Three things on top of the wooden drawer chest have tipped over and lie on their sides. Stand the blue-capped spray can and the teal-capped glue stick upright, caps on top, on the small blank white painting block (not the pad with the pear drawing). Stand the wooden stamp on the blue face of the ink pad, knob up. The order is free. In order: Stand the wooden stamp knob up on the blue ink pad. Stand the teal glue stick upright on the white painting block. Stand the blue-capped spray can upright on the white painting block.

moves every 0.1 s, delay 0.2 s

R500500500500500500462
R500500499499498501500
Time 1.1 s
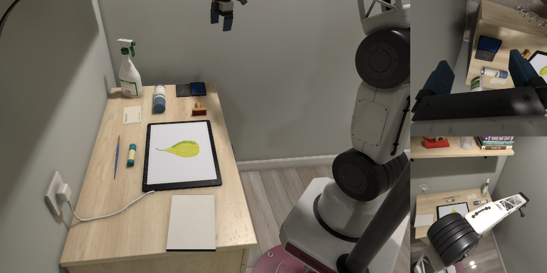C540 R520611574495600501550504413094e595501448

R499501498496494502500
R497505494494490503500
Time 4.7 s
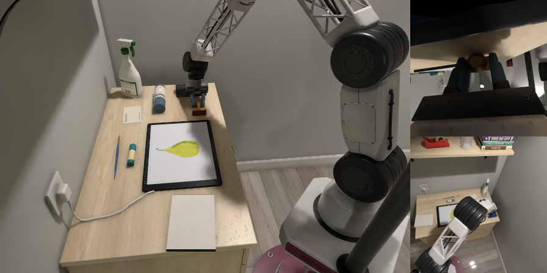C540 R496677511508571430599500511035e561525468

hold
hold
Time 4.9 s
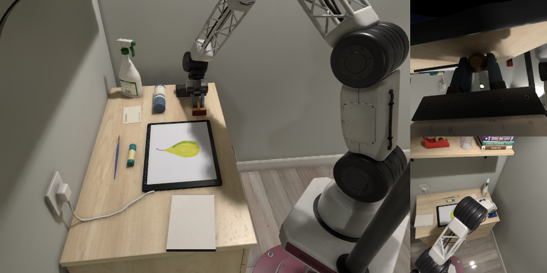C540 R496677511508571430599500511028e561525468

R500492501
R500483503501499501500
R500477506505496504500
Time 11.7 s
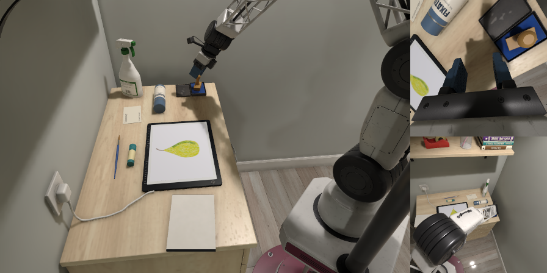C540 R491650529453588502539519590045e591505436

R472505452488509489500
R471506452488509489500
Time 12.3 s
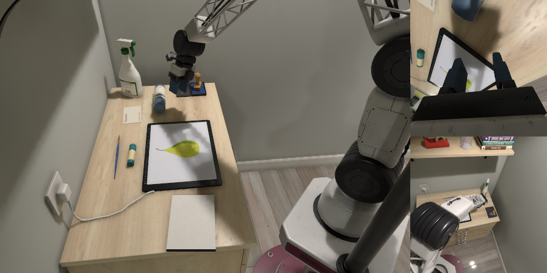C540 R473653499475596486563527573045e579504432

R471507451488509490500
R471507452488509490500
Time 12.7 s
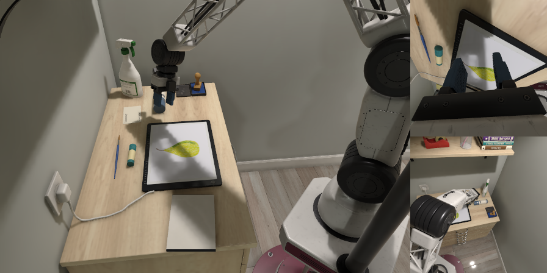C540 R461656478487595473576527559045e569506429

R473509455487510489500
R474508458487510489500
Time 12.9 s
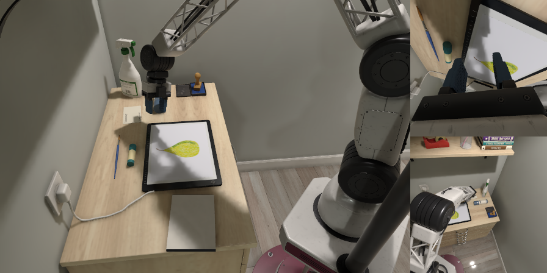C540 R455657468493594466582525551045e563508429

R477508461487510489500
R479508465487510489500
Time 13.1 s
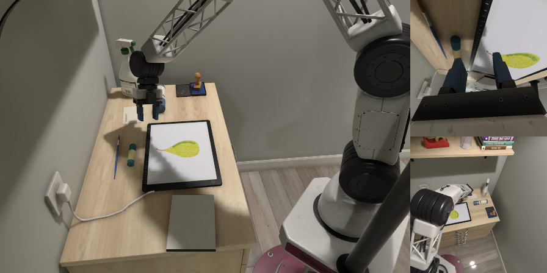C540 R449659458498591458588522543045e556511428

R482507471487511489500
R486507475488510489500
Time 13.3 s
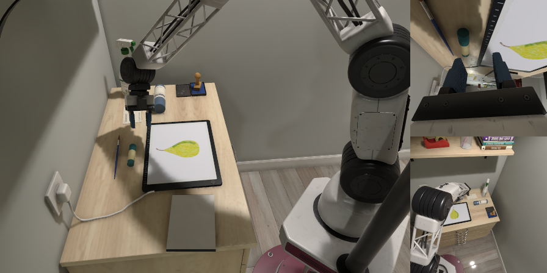C540 R444661449502587450592517534045e550514428

R490505481489509490500
R494504487490508491500
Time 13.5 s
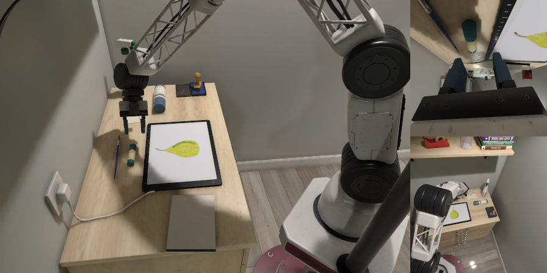C540 R440663442505581442596512526045e545516428

R497504493492507493500
R499503496494505495500
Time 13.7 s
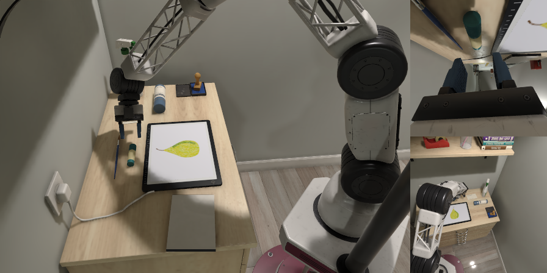C540 R438664438507576436598506518045e541519428

hold
hold
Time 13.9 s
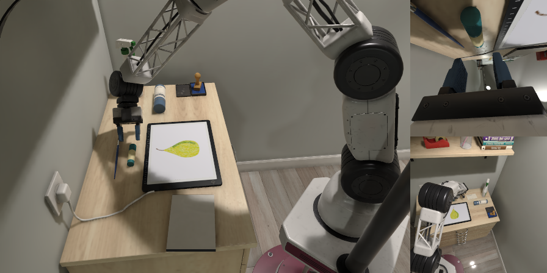C540 R437665436508572431599501513045e538521429

hold
R500514495
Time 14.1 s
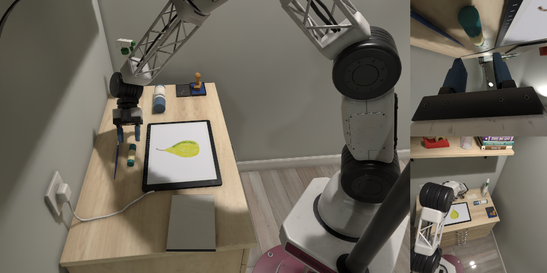C540 R437665436508570429599499511045e538521430

R501527490
R502529488
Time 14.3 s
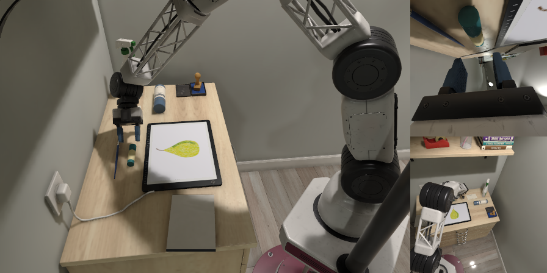C540 R437665436508570429599500511045e538521430

R501521491500500500485
R501514494
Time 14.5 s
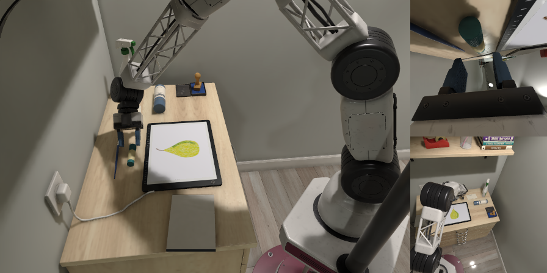C540 R437671434508570429599500511045e535524430

R501508497
R500503499
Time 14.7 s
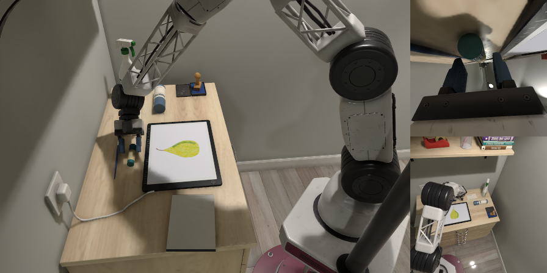C540 R438675432508570429599500511045e533525430

R500501500
R500500500500500500469
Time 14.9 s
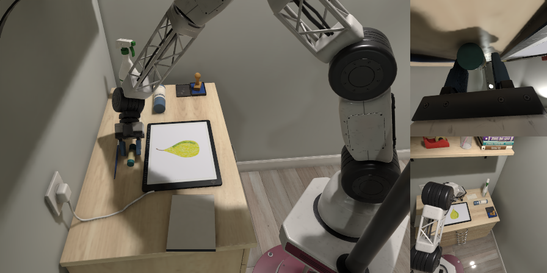C540 R438677431508570429599500511034e532526430

hold
hold
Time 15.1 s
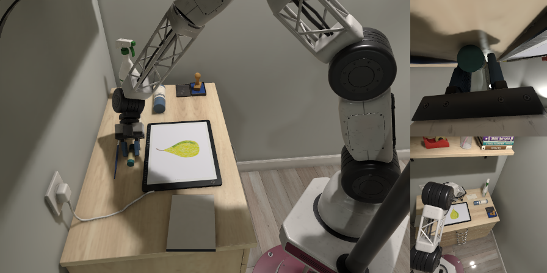C540 R438677431508570429599500511030e532526430

hold
hold
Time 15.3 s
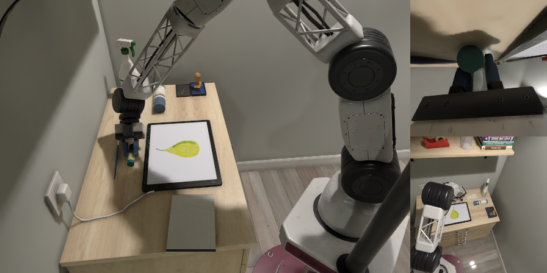C540 R438677431508570429599500511023e532526430

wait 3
Re504504499
Re507506498
Re508507497
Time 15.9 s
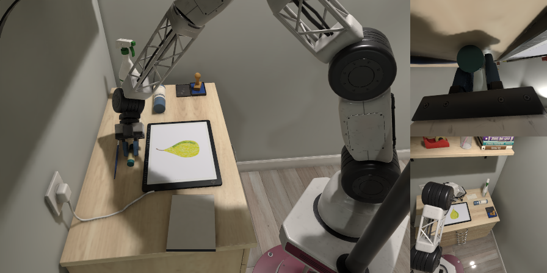C540 R438677431508570429599500511023e532526430

Re508507497
Re507507497
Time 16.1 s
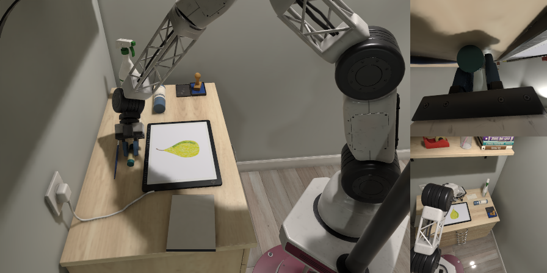C540 R438677431508570429599500511023e533528429

Re507507497
Re508508497
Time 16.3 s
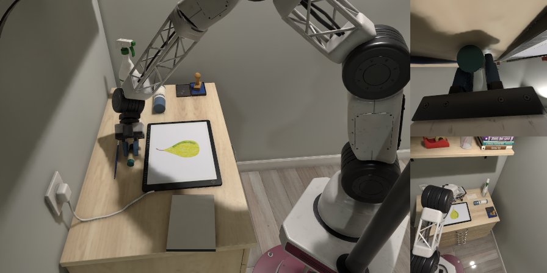C540 R438677431508570429599500511023e535529429

Re508509497
Re509508497
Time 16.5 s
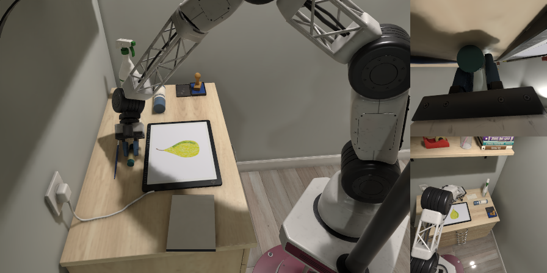C540 R438677431508570429599500511023e536531428

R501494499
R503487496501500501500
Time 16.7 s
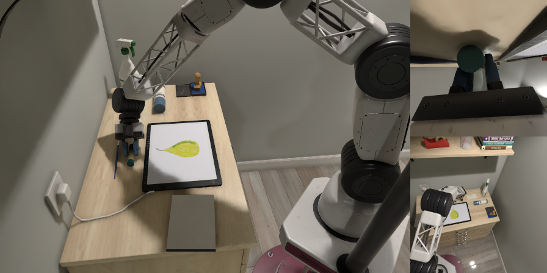C540 R438677431508570429599500511023e538533428

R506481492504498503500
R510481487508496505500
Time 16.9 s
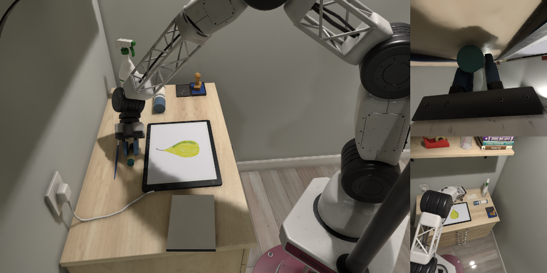C540 R438676430508570429599500511023e540533427

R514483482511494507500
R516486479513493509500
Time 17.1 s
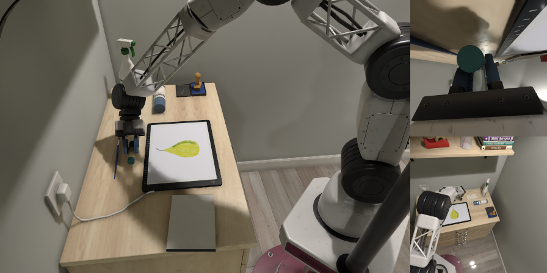C540 R440672428507573432599502513024e543530425

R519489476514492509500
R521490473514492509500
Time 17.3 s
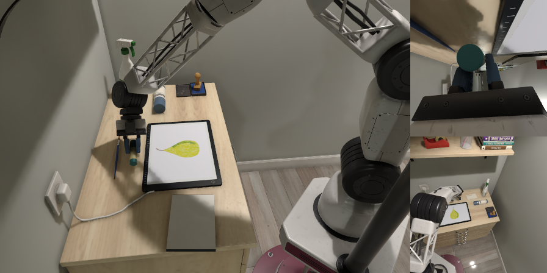C540 R443668424506579439598507518024e549526420

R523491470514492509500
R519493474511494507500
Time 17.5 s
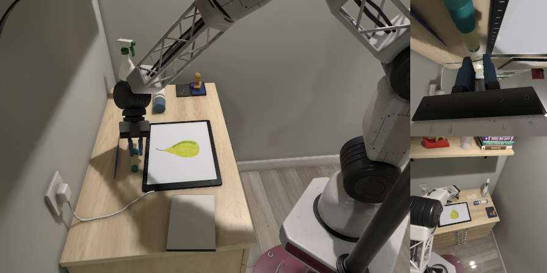C540 R447666419504585448596511525010e556521415

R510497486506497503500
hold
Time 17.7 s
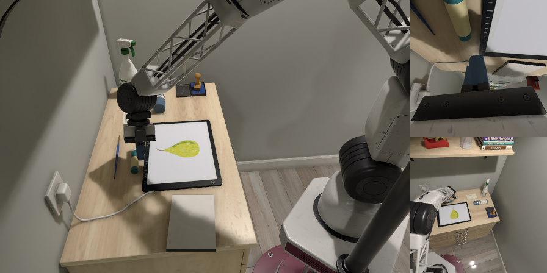C540 R452664412500590456594515531000e565517410

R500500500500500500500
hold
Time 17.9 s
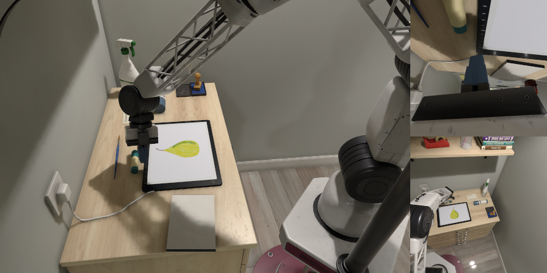C540 R453664411500591459593515533000e569515407

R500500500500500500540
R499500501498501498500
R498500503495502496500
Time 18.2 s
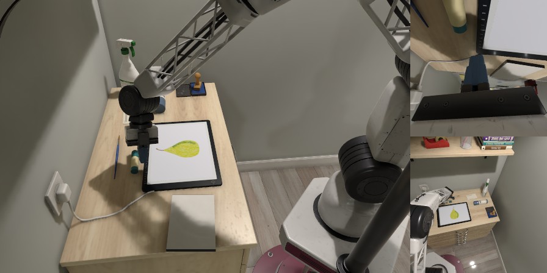C540 R453664411499591459593515533000e569515407

R492500510492503494500
R485499519489504493500
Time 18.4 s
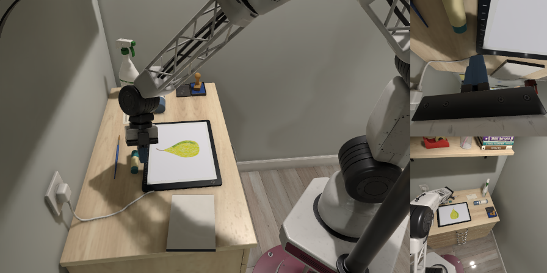C540 R453664411500591458593515532003e568515407

R481500527487505492500
R478501530487505491500
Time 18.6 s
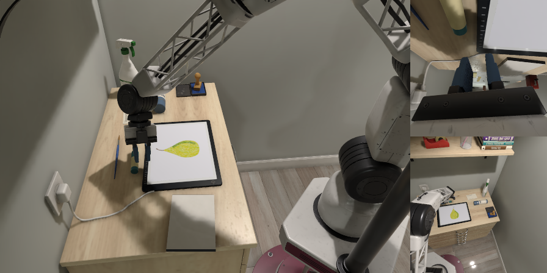C540 R452664412503588453595512530032e565517409

R480502526488504491500
R485502520489504493500
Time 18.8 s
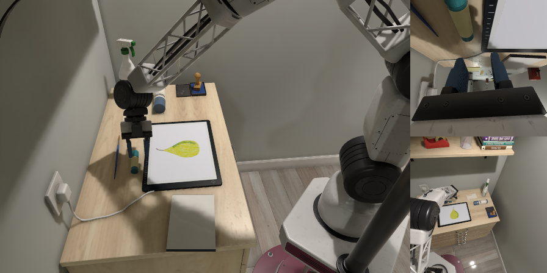C540 R448664418506583445596509525040e559519414

R491503511491503494500
R495502505494502496500
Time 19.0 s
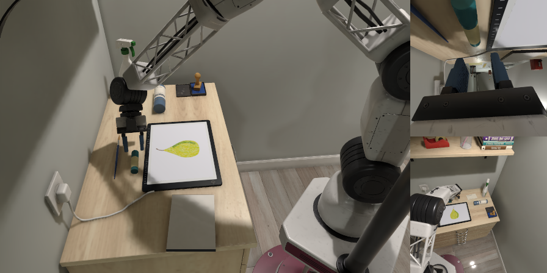C540 R443664424510577438598505521040e551523419

R498501501496501498500
R499501500498501499500
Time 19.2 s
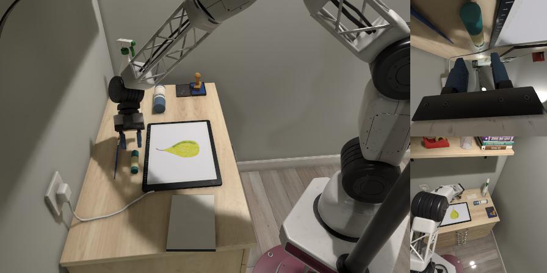C540 R441664427512572432598502519040e547526422

hold
hold
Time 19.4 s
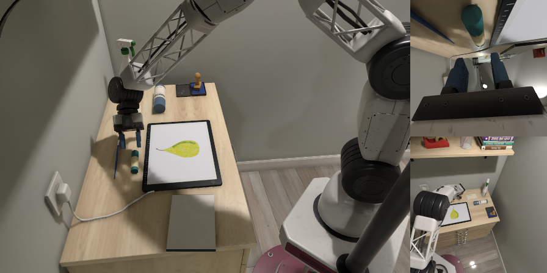C540 R441665427512570430598501518040e546527423

R502513494
R503526489
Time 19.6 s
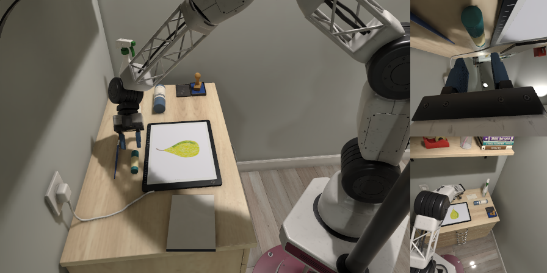C540 R441665427512570429598500517040e545527423

R503528489
R501521492501501500491
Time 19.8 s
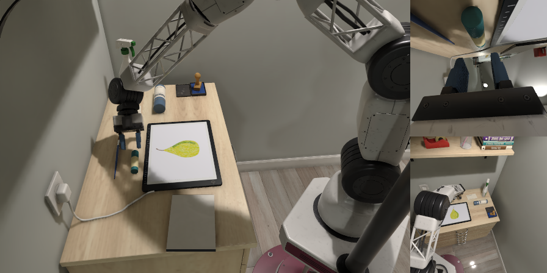C540 R441667426512570429598500517040e545528423

R501514495
R501509497500500500500
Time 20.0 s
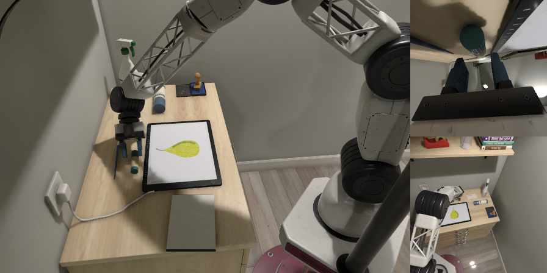C540 R441673424513570429598500518040e542530423

hold
hold
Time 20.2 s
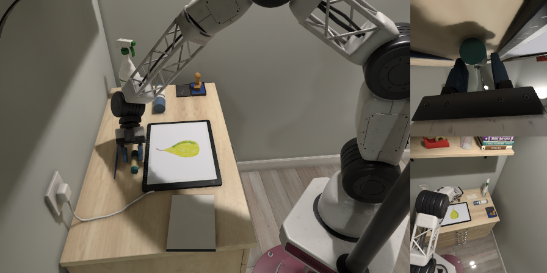C540 R442676422512570430599500517039e541531423

R500500500500500500469
hold
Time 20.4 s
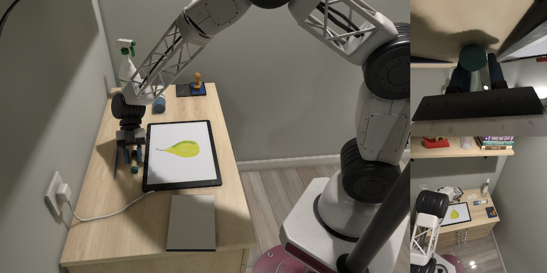C540 R442677422512570430599500517031e540532423

hold
R500500500
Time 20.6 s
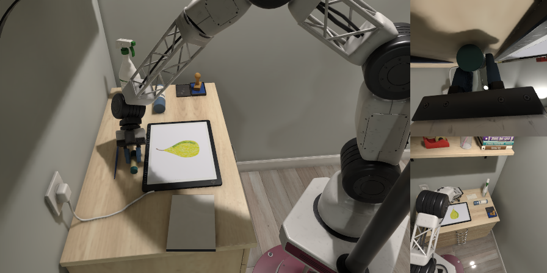C540 R442677422512570430599500517023e541531423

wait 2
R502491498
R504483495502499501500
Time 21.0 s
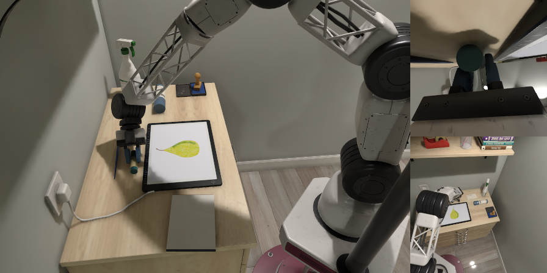C540 R442677422512570430599500517023e540531423

R507479490506497504500
R511481486510495507500
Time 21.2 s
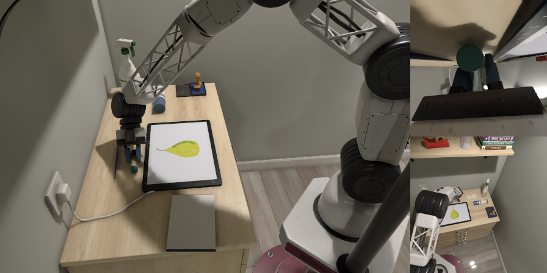C540 R442675421512570430599500517023e541531423

R515484482513493509500
R518487479514492510500
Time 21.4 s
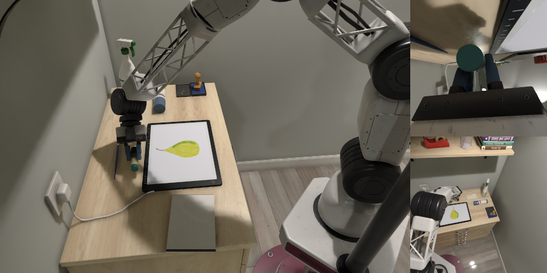C540 R444671419511574434598503520023e546527420

R520488475514492510500
R522490472515493510500
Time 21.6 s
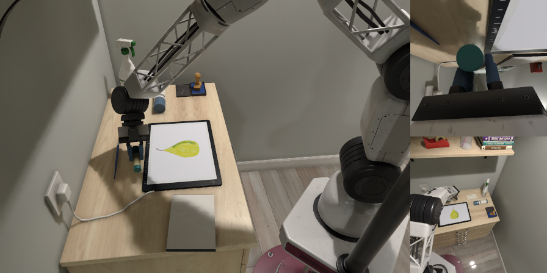C540 R448668415509581442596507526023e553523415

R524492469515493510500
R526493468515492511500
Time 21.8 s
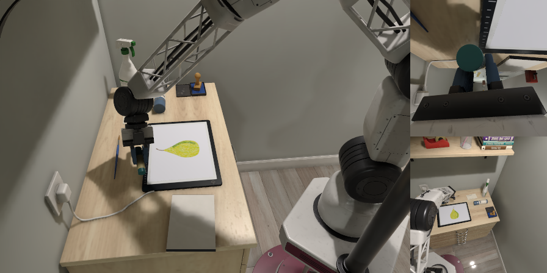C540 R452665409506587452594512532023e561518410

R527493466515492510500
R528494465514492510500
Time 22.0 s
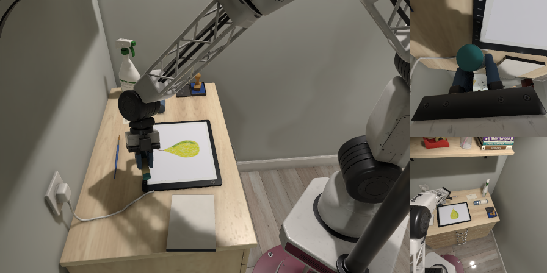C540 R457664403501593462591515539023e570514405

R528495464514492510500
R528496464514492510500e544493485
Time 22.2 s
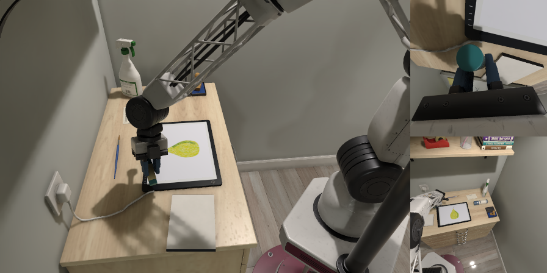C540 R463662395496596473587517546023e579511400

R524497468513493509500
R521498473511494508500
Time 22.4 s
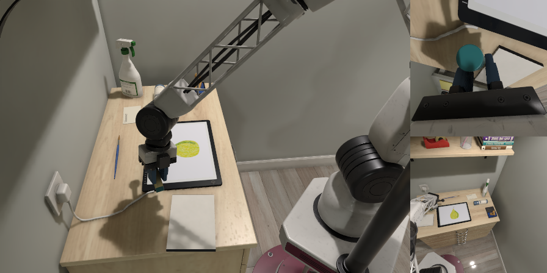C540 R469662388489598483583518553023e589508396

R520499475510495507500e528500495
R521499472511494508500e531503496
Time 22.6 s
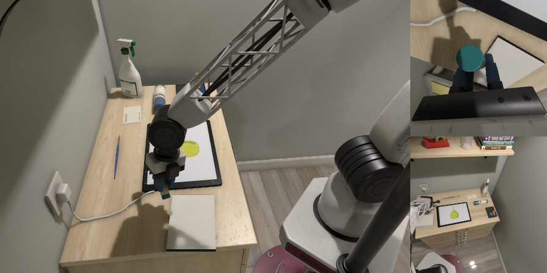C540 R475661381484598491579518559023e597507394

R524499469513493509500e532504497
R524500469514492510500
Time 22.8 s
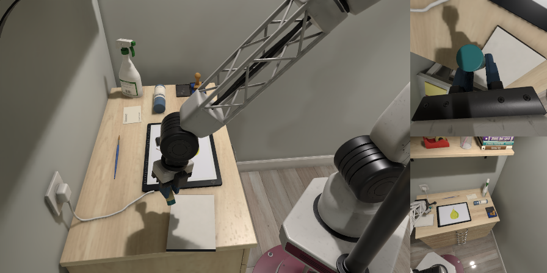C540 R479661376478598498576518563023e603507392

R522501471514492510500
R520502473514492510500
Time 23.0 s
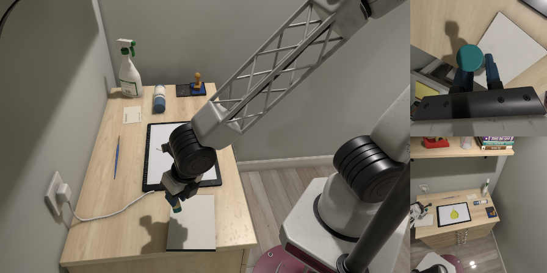C540 R484661369471596507571516569023e610508392

R518502476515493511500
R515503480515493511500
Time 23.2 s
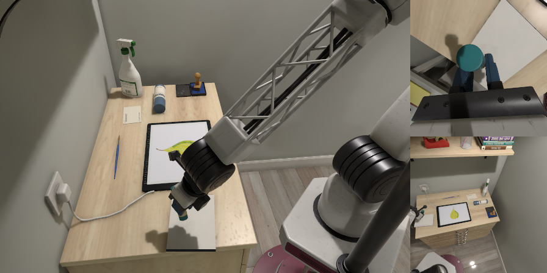C540 R489661363464592515565514575023e616510392

R512504484514492510500
R507505489513492509500
